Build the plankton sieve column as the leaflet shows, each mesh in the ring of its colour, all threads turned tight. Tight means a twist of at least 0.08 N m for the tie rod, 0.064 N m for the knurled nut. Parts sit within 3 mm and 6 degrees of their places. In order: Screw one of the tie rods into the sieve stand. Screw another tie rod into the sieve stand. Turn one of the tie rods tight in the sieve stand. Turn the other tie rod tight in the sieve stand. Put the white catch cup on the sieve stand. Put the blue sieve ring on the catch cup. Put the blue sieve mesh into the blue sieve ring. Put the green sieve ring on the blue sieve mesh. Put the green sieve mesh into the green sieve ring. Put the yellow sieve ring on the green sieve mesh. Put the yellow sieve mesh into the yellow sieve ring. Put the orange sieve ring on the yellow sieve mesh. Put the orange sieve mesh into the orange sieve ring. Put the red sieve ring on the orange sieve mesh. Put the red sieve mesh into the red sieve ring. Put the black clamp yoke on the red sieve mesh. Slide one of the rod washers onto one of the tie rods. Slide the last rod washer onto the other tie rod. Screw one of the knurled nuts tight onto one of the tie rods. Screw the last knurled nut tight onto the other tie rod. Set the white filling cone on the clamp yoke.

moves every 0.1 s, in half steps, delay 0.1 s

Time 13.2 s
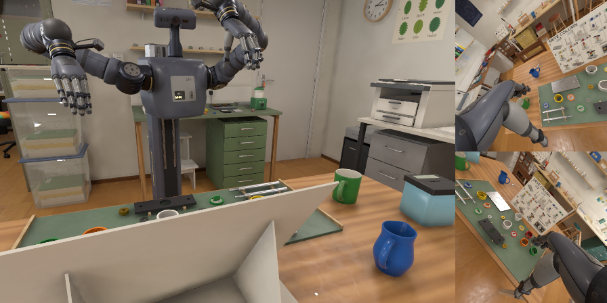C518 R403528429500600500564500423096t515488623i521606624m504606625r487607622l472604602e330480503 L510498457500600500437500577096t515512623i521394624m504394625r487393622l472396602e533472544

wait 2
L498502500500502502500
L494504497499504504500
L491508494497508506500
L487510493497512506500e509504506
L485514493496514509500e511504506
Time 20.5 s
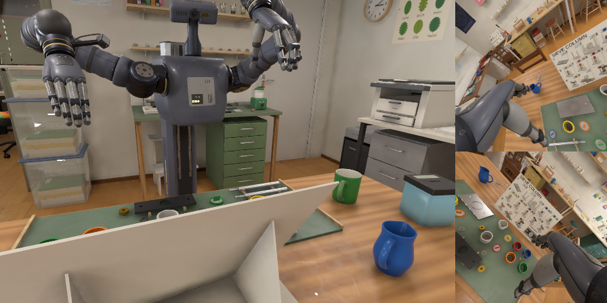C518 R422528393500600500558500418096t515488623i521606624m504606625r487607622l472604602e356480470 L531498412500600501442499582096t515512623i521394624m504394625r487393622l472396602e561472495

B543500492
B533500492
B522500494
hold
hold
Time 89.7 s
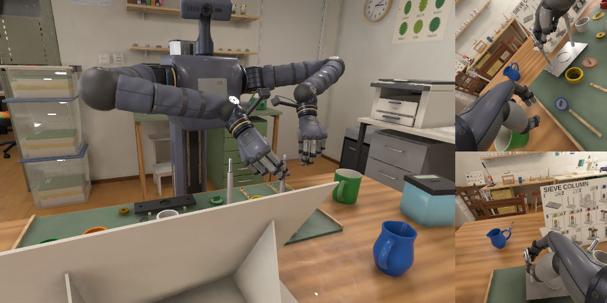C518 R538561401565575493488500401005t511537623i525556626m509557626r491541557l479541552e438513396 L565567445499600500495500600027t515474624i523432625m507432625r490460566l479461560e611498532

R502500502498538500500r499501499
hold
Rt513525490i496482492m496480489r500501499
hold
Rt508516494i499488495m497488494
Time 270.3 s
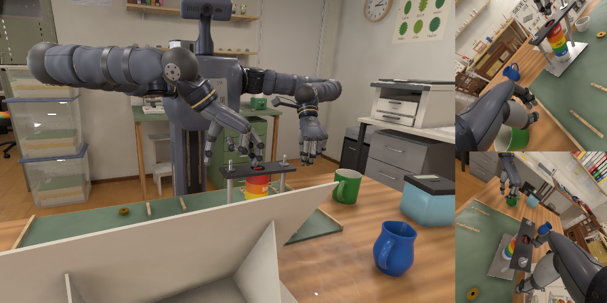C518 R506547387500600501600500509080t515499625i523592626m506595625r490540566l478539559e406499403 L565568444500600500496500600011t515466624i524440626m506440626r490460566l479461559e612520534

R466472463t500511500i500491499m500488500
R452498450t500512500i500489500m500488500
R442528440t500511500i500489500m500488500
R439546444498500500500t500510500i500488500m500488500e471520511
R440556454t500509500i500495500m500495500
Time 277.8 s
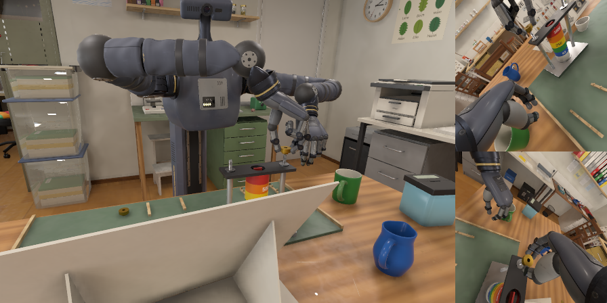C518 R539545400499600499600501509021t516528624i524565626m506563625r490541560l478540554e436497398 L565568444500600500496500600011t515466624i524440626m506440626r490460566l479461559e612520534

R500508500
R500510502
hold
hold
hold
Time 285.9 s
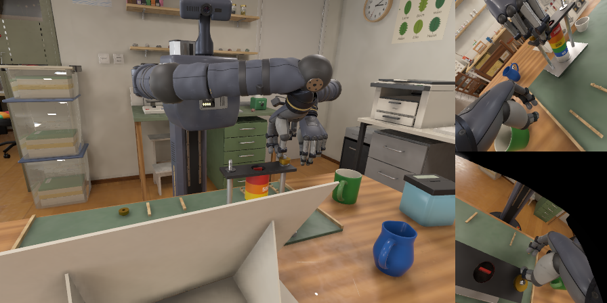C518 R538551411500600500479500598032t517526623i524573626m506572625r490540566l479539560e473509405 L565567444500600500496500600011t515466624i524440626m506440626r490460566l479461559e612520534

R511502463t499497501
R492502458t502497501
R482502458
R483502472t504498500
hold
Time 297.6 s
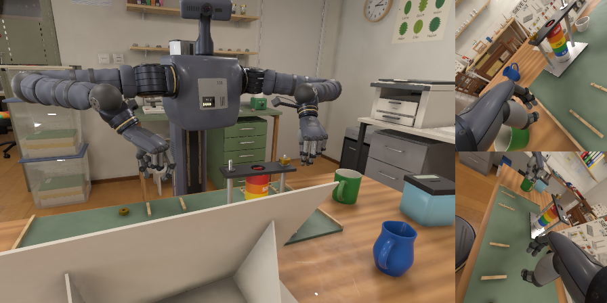C518 R452571410500600500600500498036t515521625i524572625m506572625r490540566l479540559e360517449 L565568444500600500496500600011t515466624i524440626m506440626r490460566l479461559e612520534

R419562509500468500500e485508546
R429560507500480500500e489506539
R444552506500492502500
R465538504
R481528503
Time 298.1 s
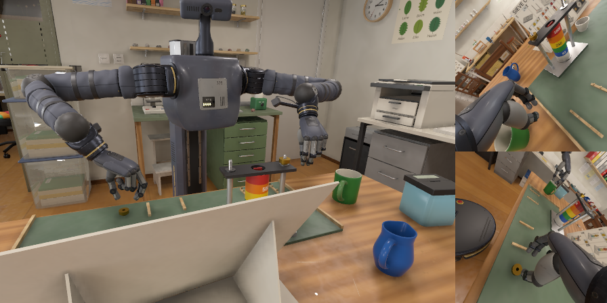C518 R433587412500600500599500517036t515521625i524572625m506572625r490540566l479540559e356519459 L565568444500600500496500600011t515466624i524440626m506440626r490460566l479461559e612520534

R492520500
R498512500
hold
hold
R500500500
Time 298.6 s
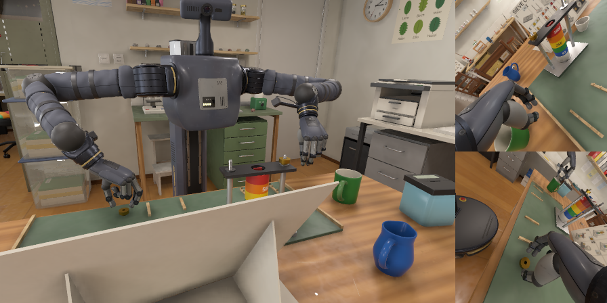C518 R432591412499600500599501517036t515521625i524572625m506572625r490540566l479540559e357519459 L565568444500600500496500600011t515466624i524440626m506440626r490460566l479461559e612520534

hold
R500500498
R503504496500498498500
R505508497
R503516496
R500520498
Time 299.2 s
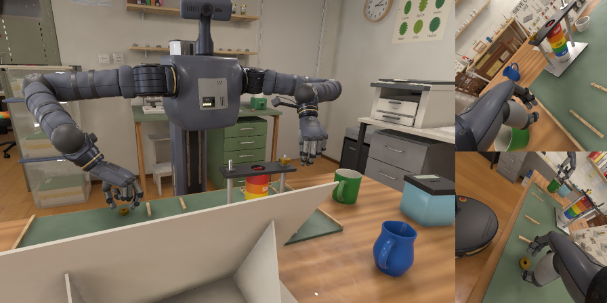C518 R432592412500600500598500518036t515521625i524572625m506572625r490540566l479540559e357519457 L565568444500600500496500600011t515466624i524440626m506440626r490460566l479461559e612520534

R500518500
R500514502
R500508502
hold
hold
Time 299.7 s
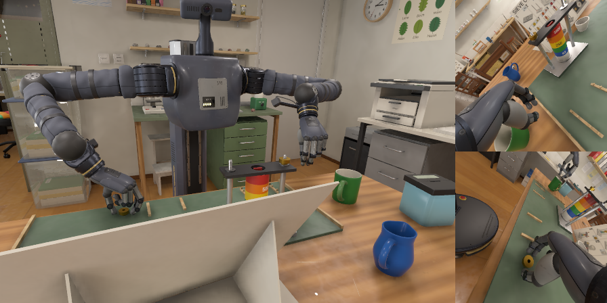C518 R432596412500600500598500518036t515521625i524572625m506572625r490540566l479540559e357518455 L565568444500600500496500600011t515466624i524440626m506440626r490460566l479461559e612520534

R500500500t500506500i500495500m500495500
R500502500
Rt500505500i500494500m500495500
Rt500501500i500499500m500499500
Rt501508498i499497499m500497499r500500499l500500499
Rt502518495i499493498m500493497r500500497l500500497
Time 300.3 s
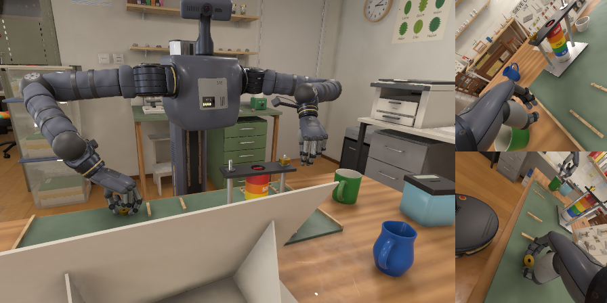C518 R432597412500600500598500518024t515528624i524566625m506566625r490540566l479540559e357518455 L565568444500600500496500600011t515466624i524440626m506440626r490460566l479461559e612520534

Rt502520493i499491497m500491496
R500498500i499490497m500491496r500500497l500500497
R500486500t501519494i498488497m500489496r500500497
R506470499t501519494l501501498
R526450493t501520493r500500497l501501498
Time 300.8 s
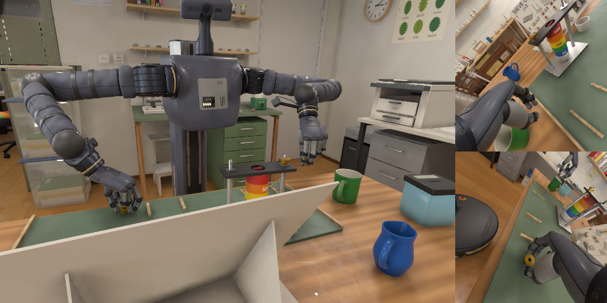C518 R433593412500600500598500518019t516530624i524564625m506565625r491540561l479540555e357518456 L565568444500600500496500600011t515466624i524440626m506440626r490460566l479461559e612520534

R550436485t501519494i499490497l500501498e510504471
R569434478t501517495i499491497m500492497r499500497l500500498
R581438472t501515495i499492497r499501498l500500498
R586442474t501514496i499493498m500493498r500501498l500501498
R586440474t501513496i499494498m499494498
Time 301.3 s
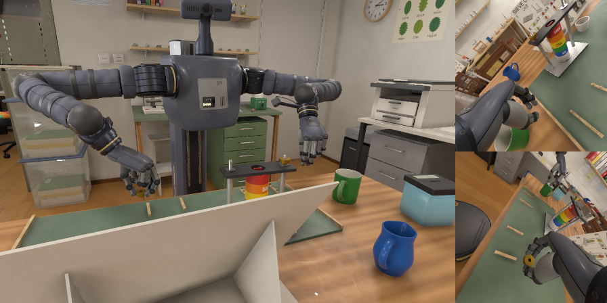C518 R452576406500600500598500518020t515530624i524564625m507565625r490541557l479541552e363516440 L565568444500600500496500600011t515466624i524440626m506440626r490460566l479461559e612520534

R586440474r500501499l500501499
R586440474500500498500t501512497i499494499
R586440474r499501499
R586440474
R584442473e571460436
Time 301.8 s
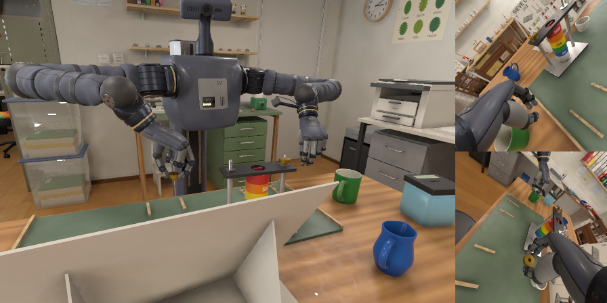C518 R476559398500600500598500518020t515530624i524564625m506565625r490542556l478542551e379509419 L565568444500600500496500600011t515466624i524440626m506440626r490460566l479461559e612520534

R584442473t501511497m500494498r500501500
R584440473t501510497i499495498m500495498
R584442475t501509497
R577450478t501509498
R567464480500500500500t502511497
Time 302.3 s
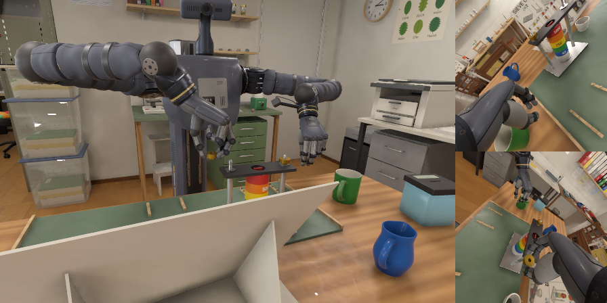C518 R499544391500600500598500518020t515529624i524564625m506565625r490543556l478542551e400498406 L565568444500600500496500600011t515466624i524440626m506440626r490460566l479461559e612520534

R545486486t502515496i498493498m500493498e546484482
R526506491t502516495e522494492
R511512496i499492498m500492497e507500497
R502512498e502502498
hold
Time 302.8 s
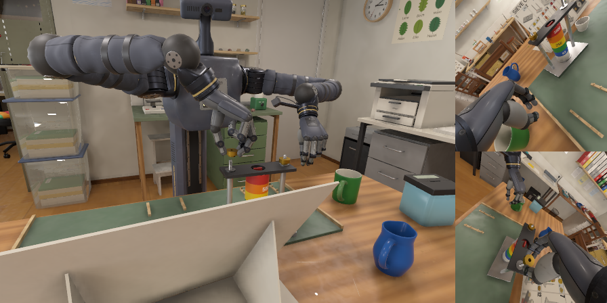C518 R507544389500600501598500518019t516530624i524564625m506565625r490543556l478542551e407496403 L565568444500600500496500600011t515466624i524440626m506440626r490460566l479461559e612520534

Rt501514496m500493497
hold
Rt501513497i498493498m500493498
Rm500494498
Rt501512497i499494498
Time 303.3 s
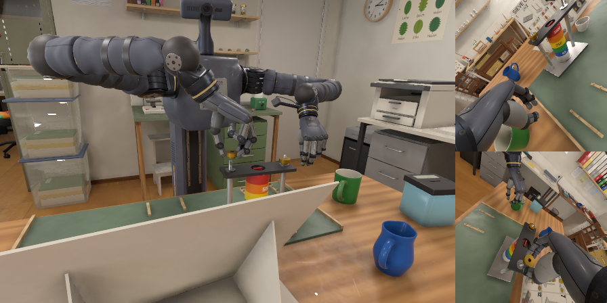C518 R507544389500600500598500518020t516530624i523564625m506564625r490543556l478542551e407496403 L565568444500600500496500600011t515466624i524440626m506440626r490460566l479461559e612520534

Rt500511497m500495498
Rt500510497i499495498
Ri499495499
Rt501509497i499496499m500496498
Rt501512497i499494499m500495498
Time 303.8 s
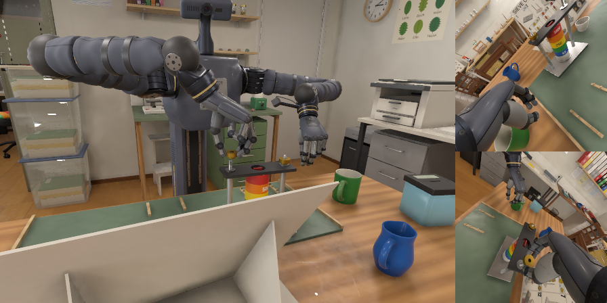C518 R507544389500600500598500518020t515529624i524564625m506565625r490543556l478542551e407496403 L565568444500600500496500600011t515466624i524440626m506440626r490460566l479461559e612520534

R498502500
R494504499t501514496i499493498m500493498
R496504499
R498506500t501512497m500494498
R500508502t501511497i499494498
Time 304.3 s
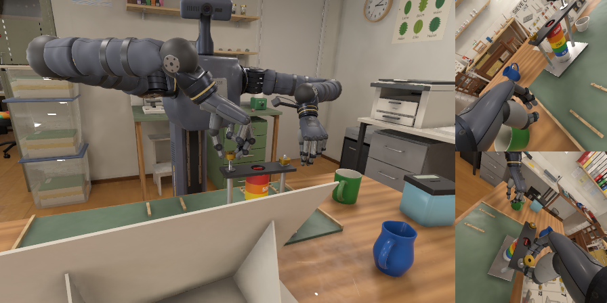C518 R506545389500600500598500518020t515530624i524564625m507565625r490543556l478542551e407497403 L565568444500600500496500600011t515466624i524440626m506440626r490460566l479461559e612520534

R500508502i499495498
R500506500t501510497i499495499m499495498
hold
R500500500t501511497
hold
